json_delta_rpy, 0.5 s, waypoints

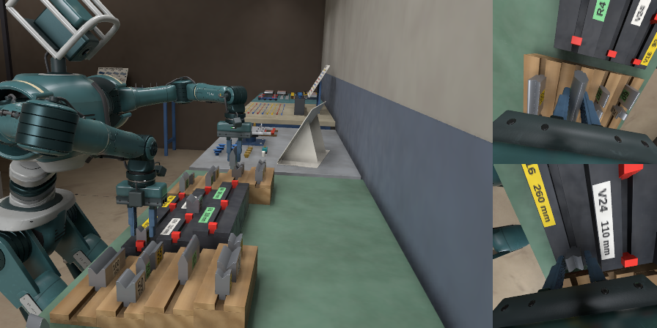R 314 -170 55, 0 0 -100, 100 0 0, 36. L 473 273 147, -1 0 -100, -100 0 1, 20. Base. Camera 665 -1099 470, -11 96 -24, 99 11 3

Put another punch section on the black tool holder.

{"right": {"position": {"x": 42.3, "y": -42.5, "z": 70.1}, "grip": 0.36}, "left": {"position": {"x": 7.6, "y": -150.9, "z": 6.2}, "rotation": {"roll": 0.0, "pitch": -0.1, "yaw": 0.0}, "grip": 0.00}, "base": {"forward": -0.1, "left": 0.0, "turn_left": 0.0}}
